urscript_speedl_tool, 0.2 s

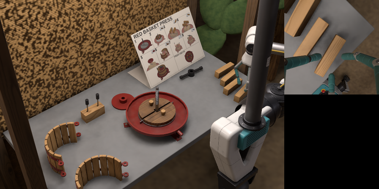R 497 1348 1583, -1 100 0, 77 0 -63, 52, tips 0 -33 199, 28 16 200, -28 16 200. Base. Camera 1422, -1 66 75, 100 1 0

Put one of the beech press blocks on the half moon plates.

speedl(in_tool([0.001, -0.002, 0.024, -0.01, 0.03, 0.00]), a=5)
rq_move(180)
set_thumb([0.000, 0.000, 0.000])
set_index([0.000, 0.000, 0.000])
set_middle([0.000, 0.000, 0.000])
set_base([0.000, 0.000, 0.00])
